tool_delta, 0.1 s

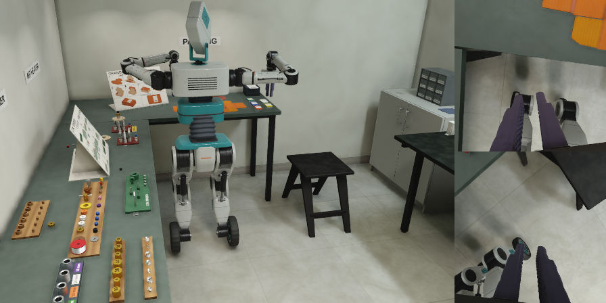R 290 717 2660, -5 100 -7, 84 0 -55, 19. L -343 716 2650, 0 100 0, 88 0 48, 20. Base. Camera 899, 0 39 92, 100 -1 0

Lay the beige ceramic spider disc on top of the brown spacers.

R500499500 L501500500 B502500515
